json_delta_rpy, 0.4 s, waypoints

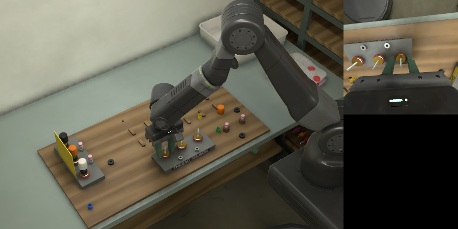R 410 344 838, 0 0 -100, 0 100 0, 35. Base. Camera -524 936 2091, 59 -39 -70, -55 -83 0

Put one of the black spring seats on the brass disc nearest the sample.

{"arm": {"position": {"x": 10.1, "y": 16.6, "z": 56.3}, "rotation": {"roll": 0.1, "pitch": 0.2, "yaw": -0.4}}, "base": {"forward": 0.0, "left": -0.7, "turn_left": 0.0}}
